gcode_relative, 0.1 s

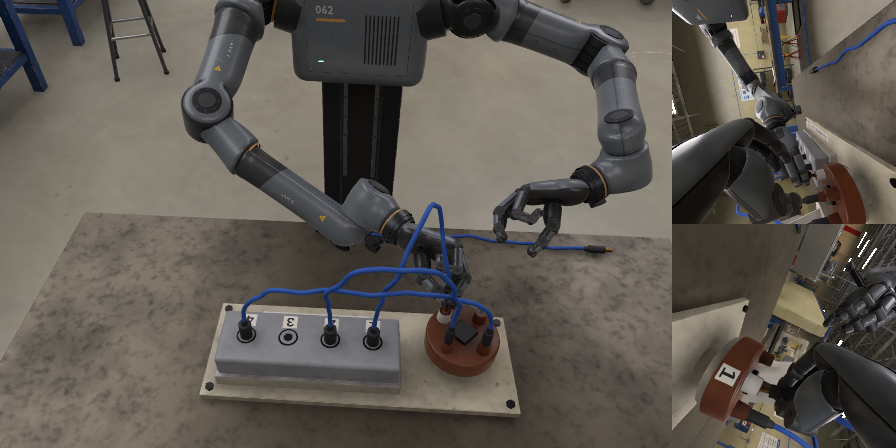R 627 196 140, 95 22 -24, -21 98 6, 0, tips 17 42 120, 24 54 124, 6 46 120, -14 43 56. L 522 311 181, 77 -39 -50, 36 92 -15, 37, tips 16 -20 123, 26 -73 125, 6 -73 125, -13 -40 67. Base. Camera 1185 77 856, -70 -8 -71, -11 99 0

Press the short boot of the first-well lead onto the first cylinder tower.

T2 G91 G1 X0.0 Y0.0 Z0.0 A0.0 B0.0 C0.0 S37.5
